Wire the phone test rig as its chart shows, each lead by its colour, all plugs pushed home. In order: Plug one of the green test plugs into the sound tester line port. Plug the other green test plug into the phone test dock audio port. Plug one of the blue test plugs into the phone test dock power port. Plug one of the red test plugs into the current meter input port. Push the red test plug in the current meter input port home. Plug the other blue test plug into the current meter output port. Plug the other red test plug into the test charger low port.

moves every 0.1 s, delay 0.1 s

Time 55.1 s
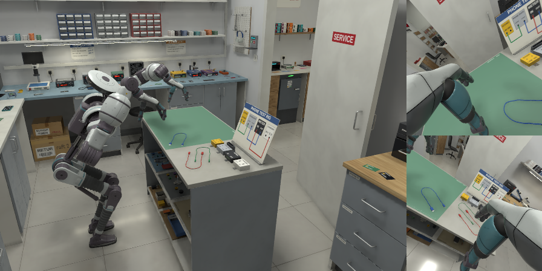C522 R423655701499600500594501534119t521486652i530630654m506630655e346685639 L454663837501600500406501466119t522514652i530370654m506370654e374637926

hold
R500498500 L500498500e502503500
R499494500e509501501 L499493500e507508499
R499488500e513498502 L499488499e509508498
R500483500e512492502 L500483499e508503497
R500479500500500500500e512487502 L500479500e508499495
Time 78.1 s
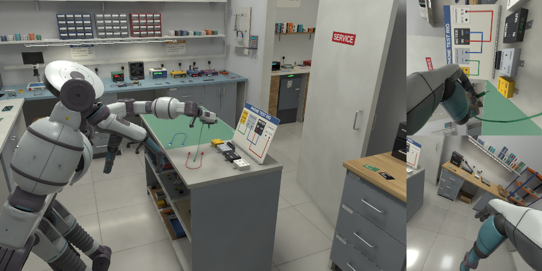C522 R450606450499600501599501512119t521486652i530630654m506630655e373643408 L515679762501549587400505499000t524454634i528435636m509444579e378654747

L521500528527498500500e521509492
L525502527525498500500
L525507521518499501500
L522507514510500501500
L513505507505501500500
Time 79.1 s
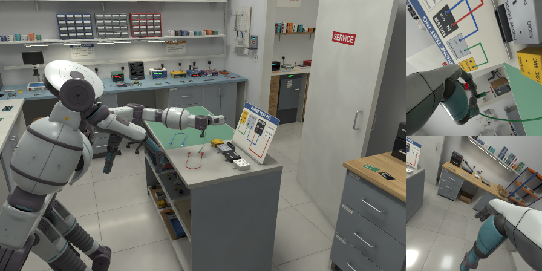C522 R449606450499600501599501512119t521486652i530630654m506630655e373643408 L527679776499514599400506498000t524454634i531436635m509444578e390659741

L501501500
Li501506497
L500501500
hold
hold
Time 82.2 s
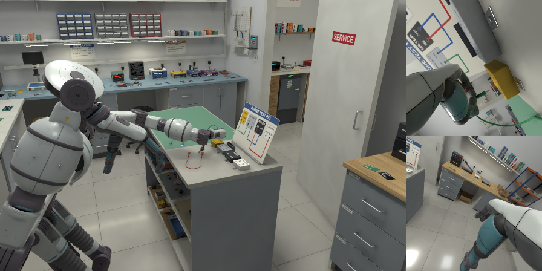C522 R450606450499600501599501512119t521486652i530630654m506630655e373643408 L529705777498505600400498498000t523454634i528436636m509444579e395669737

hold
L500500500
hold
hold
L500502501
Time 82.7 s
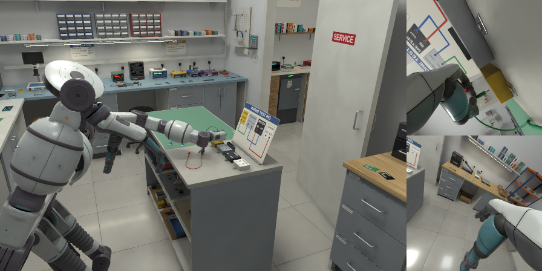C522 R450606450499600501599501512119t521486652i530630654m506630655e373643408 L530706777498505600400498498000t523454634i528436636m509444579e395670736

L500503501
L500503501
L500502500
L499503500
L499503500
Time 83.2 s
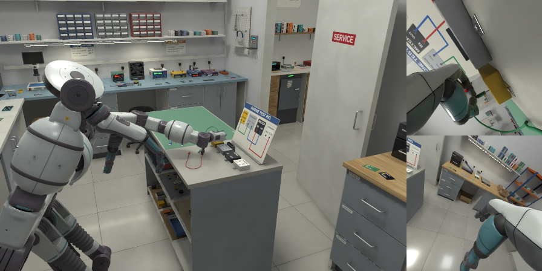C522 R450606450499600501599501512119t521486652i530630654m506630655e373643408 L530708777498506600400498498000t523454634i528436636m509444579e395670736

hold
hold
hold
L499501498
L498501496
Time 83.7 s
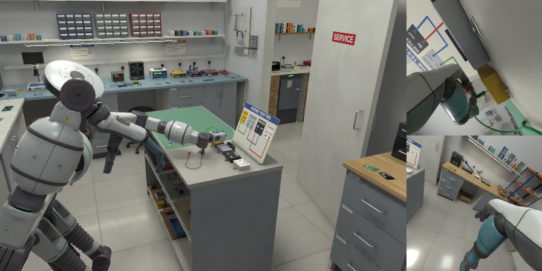C522 R450606450499600501599501512119t521486652i530630654m506630655e373643408 L529708777498506600400498498000t523454634i528436636m509444579e395670736

L497501495
L497501496t502492496i502507495
L498501497t502493497i502507496
Lt502492496i502508495
Lt502490495i501509494
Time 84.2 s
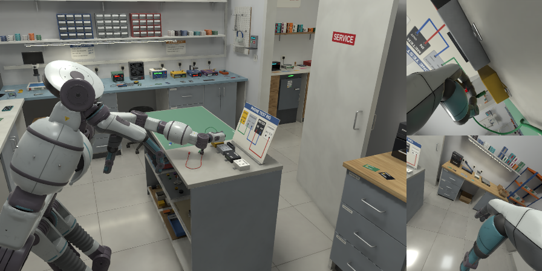C522 R450606450499600501599501512119t521486652i530630654m506630655e373643408 L528708775498505600400498498000t524454634i529436636m509444579e394671737

Lt502489495i501510494
Lt502488494i501511493
L500502500t502487493i500513491
L500504499
L500504500t503489494i503511493
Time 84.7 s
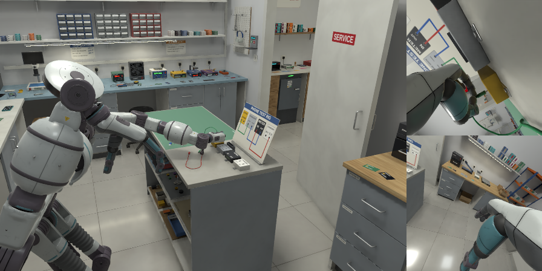C522 R450606450499600501599501512119t521486652i530630654m506630655e373643408 L528708775498505600400498498000t523453634i528436636m509444579e395671736

L500506500499500501500t503488494
L501507500t503487493i503512492
L501506500499500501500
L500508500498500501500
L500509501e501498500
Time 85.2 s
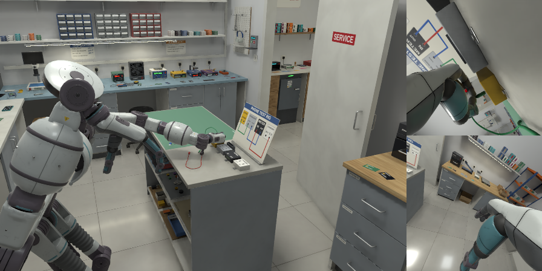C522 R449606450499600501599501512119t521486652i530630654m506630655e373643408 L528710775498507600400497498000t522453634i528436636m509444579e395671736

L500510501
hold
hold
hold
hold
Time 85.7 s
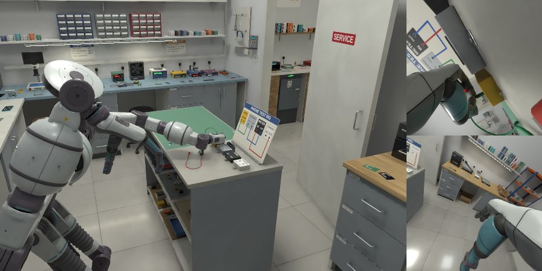C522 R449606450499600501599501512119t521486652i530630654m506630655e373643408 L528711774498508600400497498000t522453634i528435636m509444579e395671736

hold
L501503501
L501501501t504493496i502506495m500501503
L501500501500500500500t503503498i500494498m500500507
L500500499t502510501i498485499m500503510
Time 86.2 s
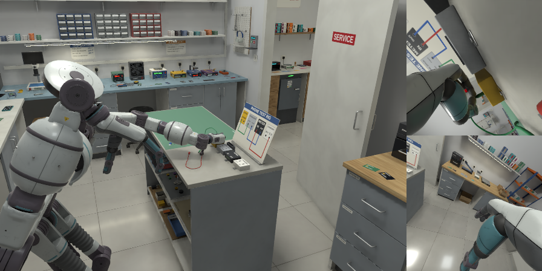C522 R450606450499600501599501512119t521486652i530630654m506630655e373643408 L528711775498508600400497498000t523453633i528435635m509445582e395670736

L499496487t502512502i498484501m500501510
L497490475499500500500t500509501i498490501m500500507
L492485466494501500500t500503499
L486484465487502500500
L484485473479503500500
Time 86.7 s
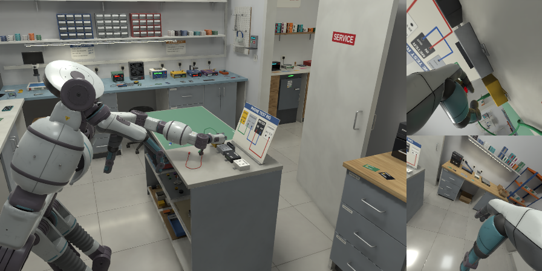C522 R450606450499600501599501512119t521486652i530630654m506630655e373643408 L526707763499515599400497500011t524464633i526419635m509446593e391668738

L485488484474503500500e477478515
L487491492472504500500
L488493494471504501500
L488493496470504502500
L488494497470505503500
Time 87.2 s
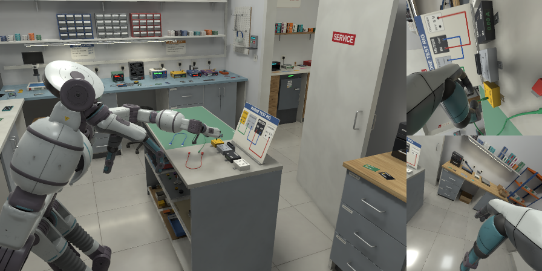C522 R450606450499600501599501512119t521486652i530630654m506630655e373643408 L518704755506562579401497510011t524464633i526419635m509446593e379658745

L488495499470505503500
L489496500470505503500
L489497501470505504500
L490499503470505504500
L491501504470504505500
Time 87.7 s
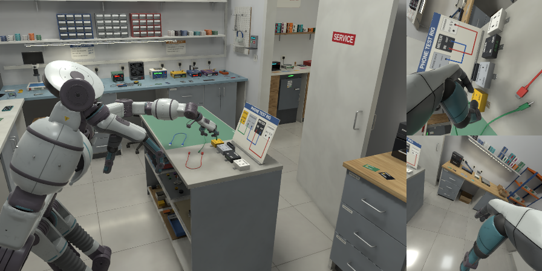C522 R450606450499600501599501512119t521486652i530630654m506630655e373643408 L512704752506593537402498521011t524464633i526419635m509446593e370652749

L491503504471505506500
L492505503471505506500e509502498
L492507504471505507500
L493511504471505508500
L493516504473505508500
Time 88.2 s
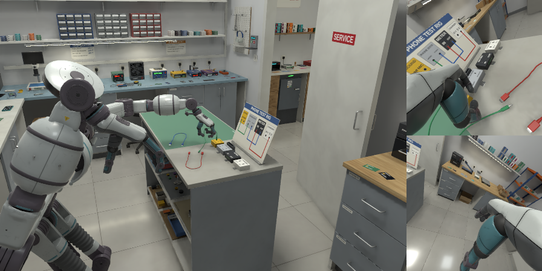C522 R449606450499600501599500512119t521486652i530630654m506630655e373643408 L506707752495599487405499532011t524464633i526419635m509446593e376655747

L495520503482503506500
L497521502491502503500
L498513501
L499504501499500501500
L499500500
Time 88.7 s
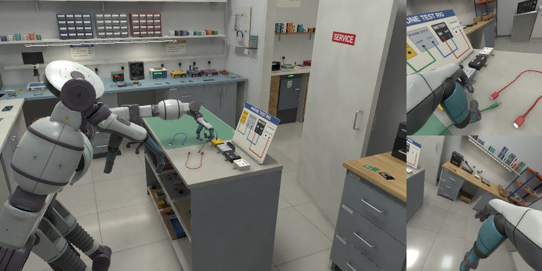C522 R450606450499600501599501512119t521486652i530630654m506630655e373643408 L505715752489595470407500536011t524464633i526419635m509446593e382660744

hold
L499501499
L495505496500498500500
L490511492500497499500
L485520488500496499500
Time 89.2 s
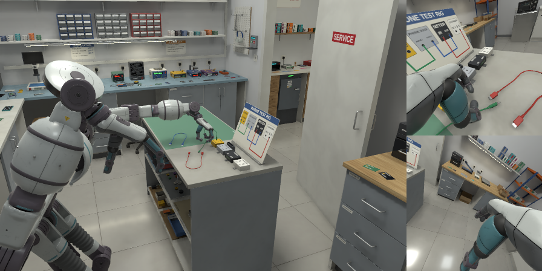C522 R450606450499600501599501512119t521486652i530630654m506630655e373643408 L503717750489595469406500533011t524464633i526419635m509446593e378660745

L484525487500496500500
L488524491500497500500
L495519495
L499511499499499500500
L500504499
